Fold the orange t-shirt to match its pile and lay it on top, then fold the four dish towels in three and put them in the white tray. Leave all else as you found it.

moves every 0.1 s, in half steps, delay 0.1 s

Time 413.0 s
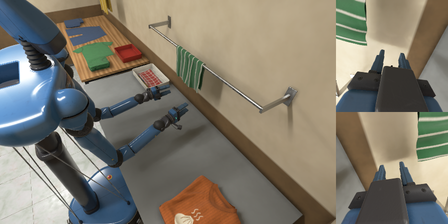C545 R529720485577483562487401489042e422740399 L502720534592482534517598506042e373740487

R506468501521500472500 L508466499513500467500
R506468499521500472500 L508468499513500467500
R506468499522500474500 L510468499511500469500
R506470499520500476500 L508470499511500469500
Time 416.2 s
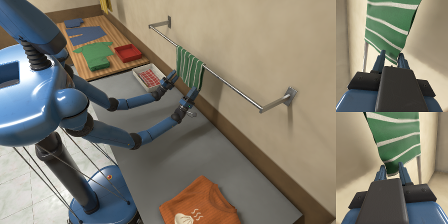C545 R543689492556429544444429457037e447725418 L515690539566429524566571525037e401726497

hold
hold
hold
R500498500500500500490 L500500500500500500463
R500498500500500500490
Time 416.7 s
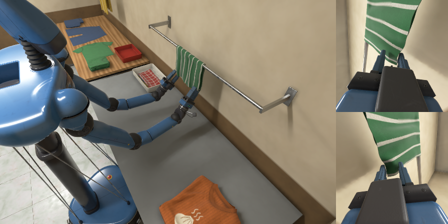C545 R543690492556429544444429457037e447725418 L515690539566429524566571525037e401726497

R500500500502500500490 L500498500
R500500500502500500490
R498498500500498500490
R498498500500498500490
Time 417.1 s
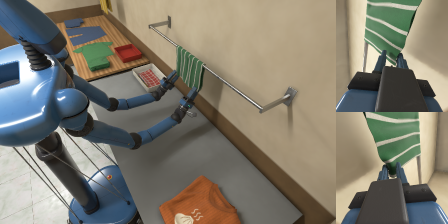C545 R543689492556429543444430457018e447725418 L515690539566429524566571525017e401726497

R500500498500500500492
R500500500500500500493
R500500500
R500500500500500500495
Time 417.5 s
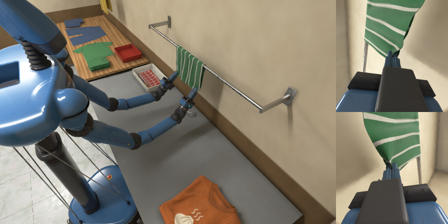C545 R543690492555429544444430456005e447725418 L515690539566429524566571525002e401726497

hold
hold
hold
hold
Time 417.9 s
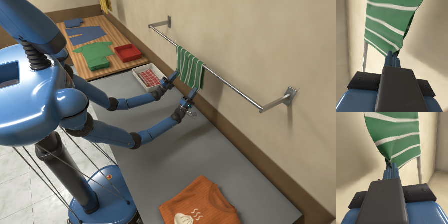C545 R543690492555429544444430456002e447725418 L515690539566429524566571525002e401726497

hold
hold
hold
hold
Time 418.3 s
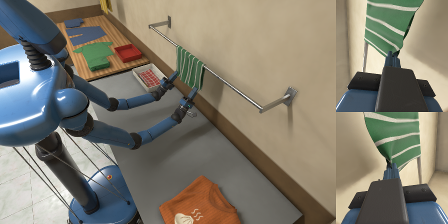C545 R543690492555429544444430456002e447725418 L515690539566429524566571525002e401726497

hold
hold
R491500495498500502500 L491500495498500502500
R485500489 L483500492
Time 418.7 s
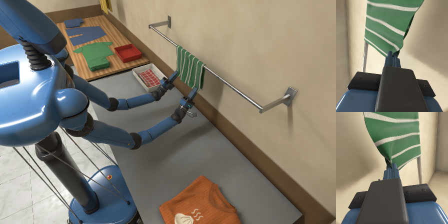C545 R543690492556429544444429457002e446726417 L515690539567429524566571525002e400727497

R479500488498500502500 L479500488498502504500
R477502488496500504500 L479502486498502504500
R477502486496500504500 L479502486498500504500
R479502486496500504500 L479502486498500504500
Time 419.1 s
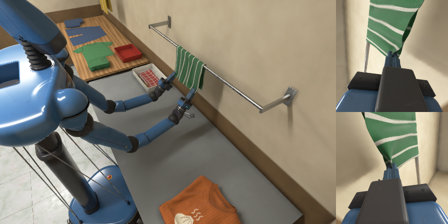C545 R538690489558432545446427458002e440730413 L510691536569432525564573523002e394731494

R481502488496500504500 L481502488498502504500
R483502490 L483500490498502504500
L489500495498500502500
R498500498
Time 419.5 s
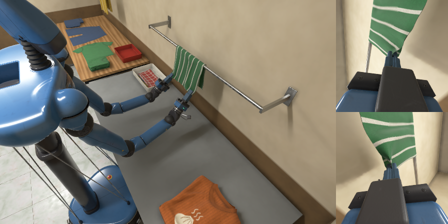C545 R534691487559434547448425460002e437733410 L506691534571435525562576522002e389734492

R500500500
hold
hold
hold
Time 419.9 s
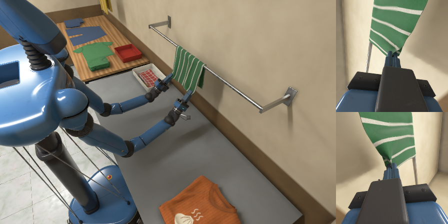C545 R534691487559434547448425460002e436733410 L506691534571435525562576522002e389734492

hold
hold
hold
B495499500
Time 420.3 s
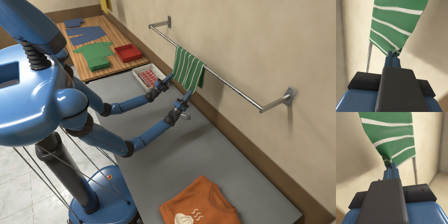C545 R534691487559434547448425460002e436733410 L506691534571435525562576521002e389734492

B481499500
B466500500
R487490493500500500500 L487490491 B459500500
B461500500
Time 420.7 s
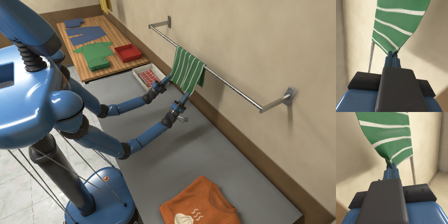C545 R525691481559435547448424460002e426733404 L496692528571435525562576521002e378734486

B473500500
hold
R519514510
hold
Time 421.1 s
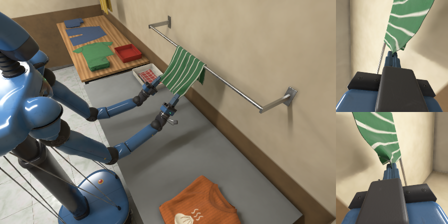C545 R516690477559434547448424460002e419733400 L488690523571434525562575522002e372734482

hold
hold
hold
hold
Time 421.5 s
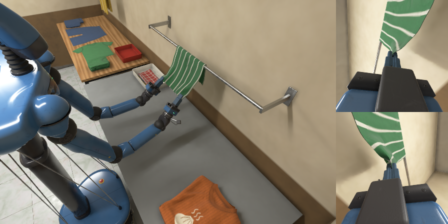C545 R518690477559434547448425460002e420733401 L490691524571434525562575522002e373734483

hold
hold
hold
hold
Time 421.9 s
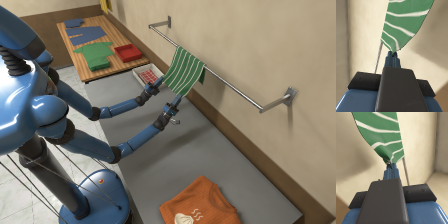C545 R518691478560435547448424460002e420733401 L490692525571435525562576521002e372734483

hold
hold
hold
hold
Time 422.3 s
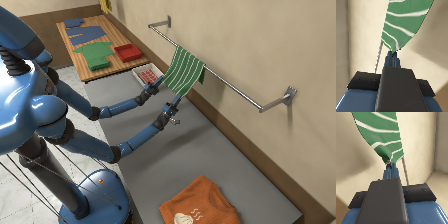C545 R517690477559435547448424460002e420733401 L489691524571434525562576522002e372734483

R496502496495500507500 L496502498497500508500
R487502493489500513500 L489502495494500517500
R481502490488500517500 L483500492494500519500
R481502488486500517500 L481502490494500521500
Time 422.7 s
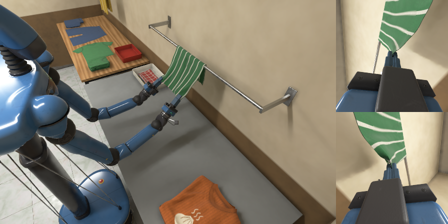C545 R516691476565443551455418465002e415736397 L488692523577443528554582519002e368736481

R481506490486498517500 L483506492492500523500
R483510490486498519500 L485508493490500523500
R483512490484500522500 L485510491492502525500
R481512488482500522500 L483512488492502527500
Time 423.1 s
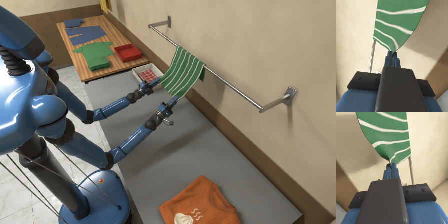C545 R512693474572460557469408475002e409739392 L484693521586460530538592513002e361739478

R479512488482500522500 L479512490490500527500
R477514486482500522500 L477514490490500527500
R477516486482500524500 L477516488490500527500
R477518486480498524500 L477516488489500529500
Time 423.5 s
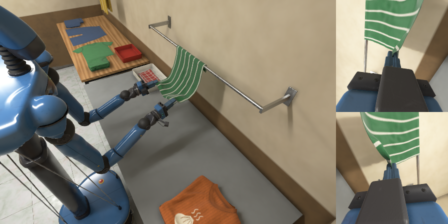C545 R506697471577481561485402488002e404740389 L479697519593481532518598506002e355740477

R477520486480498524500 L477518488489502531500
R476522484478500526500 L475522486489502531500
R474522484479502528500 L472524485489498533500
R470526483479502528500 L470526483489498533500
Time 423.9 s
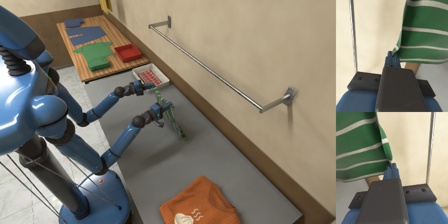C545 R501701467578506562505400504002e403740388 L473701516594506532494600498002e354740476

R470532481479504528500 L468530483487496533500
R468536481477504528500 L468536483487494535500
R468538481477506528500 L470540483487494535500
R470542481479506528500 L470542483487492533500
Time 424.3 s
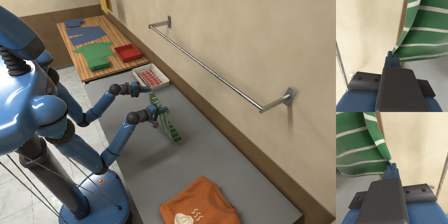C545 R494709463576533556526406520002e403740389 L466709512588533534469594488002e355740475

R470546483480506526500 L468546483489492529500
R470550485482508526500 L470552485488492527500
R472558485484508524500 L472558485488492525500
R474564484486508521500 L474562484488492525500
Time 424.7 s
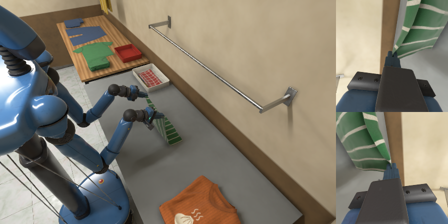C545 R487721459570554546545416530002e402740389 L460721508577554535451584478002e355740474

R472566485488508521500 L472566485488492523500
R470564485488508519500 L470566485490492519500
R466564483490504517500 L466564481492494517500
R462560479491502515500 L462560477492496517500
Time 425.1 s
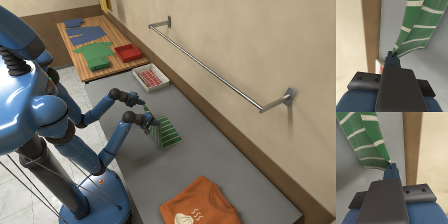C545 R481735456564567537558426534002e398741386 L453735505565567535441574468002e350741472

R457556474491502515500 L458556476491498515500
R453554472491502513500 L453554472491498513500
R449554473493502513500 L449554471493498513500
R449552471493502513500 L449552471495498513500
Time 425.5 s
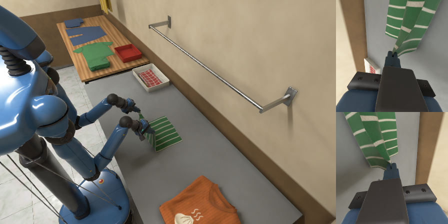C545 R470748450557576532566435537002e391742379 L443748499557576532434565463002e340742470

R449552471495500511500 L451552470495500511500
R451554472495500509500 L451554472495500509500
R451556472497500506500 L451556472495500507500
R451560472497500506500 L451560472495500507500
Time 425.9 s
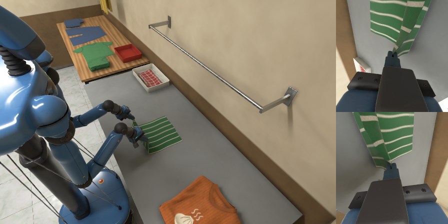C545 R459760443552580529570441539002e382742368 L432760493552580529430559461002e327742469

R453562472497500506500 L453562472497500506500
R453562472497500506500 L453562472497500506500
R453558472 L453558474
R457552474498500504500 L455552474498500504500
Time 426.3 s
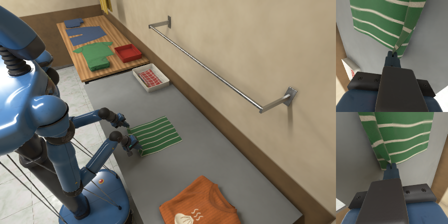C545 R449774437549583527572444540002e375739357 L421774487548583528428556459002e314740470

R460542476498500504500 L460542476496500504500
R462532477496500504500 L464532479496500504500
R466522481496500504500 L468522481
R470512485498500504500 L470512483498500504500
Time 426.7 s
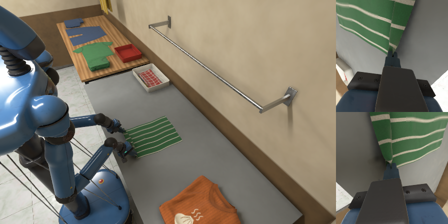C545 R440781432547585526574447541002e372737349 L412782482546585526426553458002e306738472

R474506484498500504500 L472506485496500504500
R476504484498500504500 L475504486
R477504488498500504500 L479502488498500502500
R481502490 L481502488498500504500
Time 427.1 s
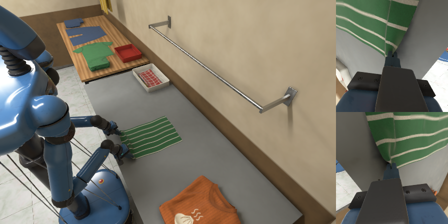C545 R435783429544586525575449542002e372735344 L407783479544586525425551458002e302736474

R489500493
L498500498
hold
hold
hold
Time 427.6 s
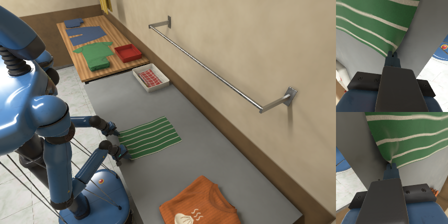C545 R433783428544586525576450542002e372734343 L406783478543587525424550457002e301736475

hold
R498500502 L498500500
hold
R498500500
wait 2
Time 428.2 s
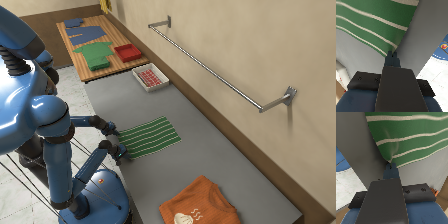C545 R433783429544586525575450542002e372735342 L405783478543587525424550457002e301736475

R500500500498500500517 L498500500500500500518
hold
hold
hold
hold
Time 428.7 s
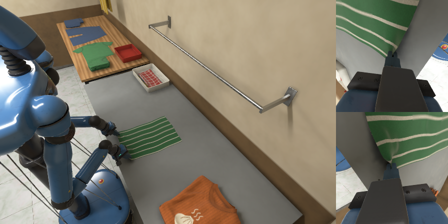C545 R433783429544587524575450542012e372735343 L405783478543587525425550457010e301735475

hold
hold
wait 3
R494490497500500502530 L493490495500500500530
R487482491 L489482491500502502500
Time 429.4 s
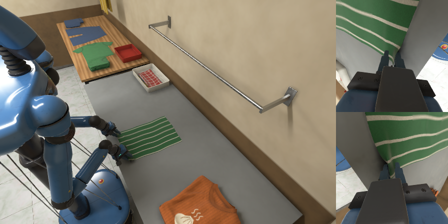C545 R433783429544587524576450542019e372735342 L405783478543587525424550457020e300735475

R485480489498500504500 L487478493498502502500
R489478493498500504500 L489478495496500504500
R493478495496500504500 L494478497497500506500
R498478498497500506500 L502478498497502506500
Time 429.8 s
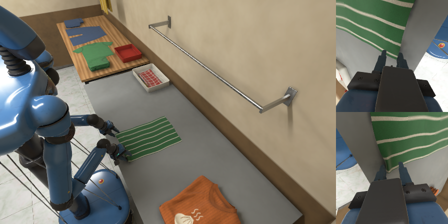C545 R430778427541588523577453543049e372734341 L402778476541588523423547457046e300735475

R509478505495502509500 L511478505495502509500
R519478508493502511500 L521478512495500511500
R530480515493502513500 L532480517495500513500
R536484519493502515500 L538484523493502513500
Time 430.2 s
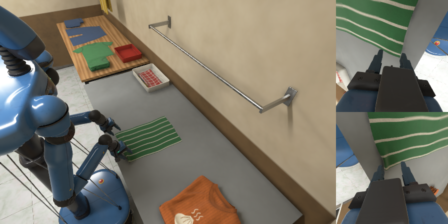C545 R432773428535592519581460544049e374738352 L406773478535592519420540456050e310739471

R538490519493502515500 L540490522491502513500
R538496519493502513500 L540494522493502513500
R538498519493502511500 L540498520495502513500
R536500519493502511500 L538500521495502511500
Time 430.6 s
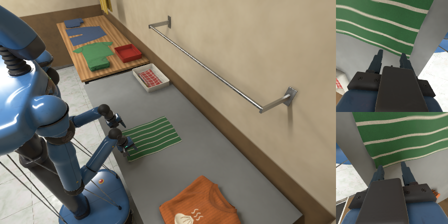C545 R441771432525596514585471544049e381742366 L415771483526596514415529456050e326742469

R536502517495502511500 L538502521495502511500
R536502517495502511500 L538504521495500511500
R536504517495500509500 L536504521495500509500
R534506517497500508500 L534506519495502509500
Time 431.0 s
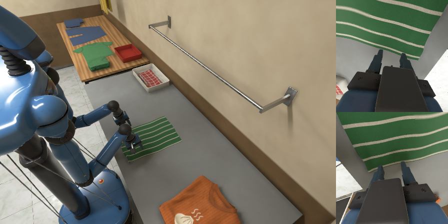C545 R449772436517598509587480544049e389742377 L423772487518598509413520455050e340742471

R530508515497502508500 L532508517497502508500
R525508514497502506500 L528508515497500506500
R515504509 L515504509
L504500502500500500500
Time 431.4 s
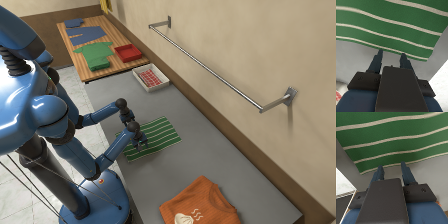C545 R456773439512599507589486544049e395742382 L430774491513599506412514456050e348742472

hold
hold
hold
hold
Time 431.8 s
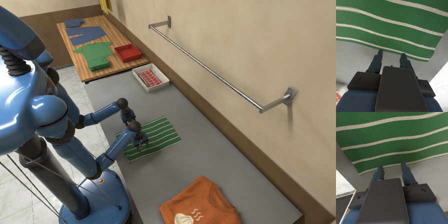C545 R456773439512599507589486544049e395742382 L430773491513599506411514456050e348742472

R500508498498500502500 L500508500498502504500
R498518498497502506500 L500518500497502506500
R496524498495502507500 L500524498497502506500
R496526496495502509500 L500526498497502508500
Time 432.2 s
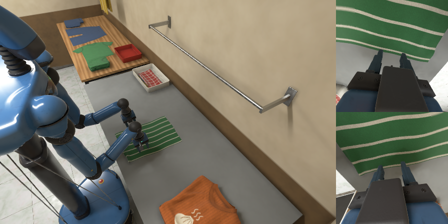C545 R455776439509599505589490544049e395742383 L430776491510599504411511456050e350741473

R498526496497502508500 L500526498497502508500
R498526498497500508500 L500524498497500508500
R498524500497500506500 L500522500497500508500
R500520500496500504500 L500522500497500506500
